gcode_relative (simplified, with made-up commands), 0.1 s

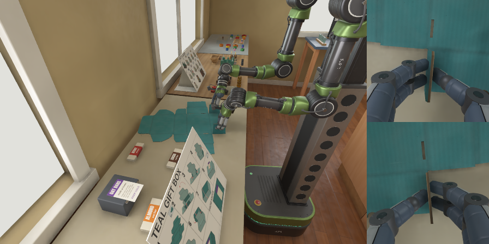R 492 -103 903, 27 3 -96, 9 -100 0, 0, tips 0 -6 145, 12 9 147, -12 9 147. L 471 115 902, 27 3 -96, 9 -100 0, 1, tips 0 11 146, 12 -7 148, -12 -7 147. Base. Camera 558 1026 1554, 10 -82 -57, -99 -10 -3

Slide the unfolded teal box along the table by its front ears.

T1 M100 (thumb) 0.0 3.1 -1.9
T1 M100 (index) 0.0 -3.4 -1.6
T1 M100 (middle) 0.0 -3.5 -1.6
T2 G91 G1 X0.0 Y0.0 Z0.0 A0.0 B0.0 C0.0 S0.4
T2 M100 (thumb) 0.0 -12.3 -6.7
T2 M100 (index) 0.0 10.5 -5.7
T2 M100 (middle) 0.0 8.9 -5.8
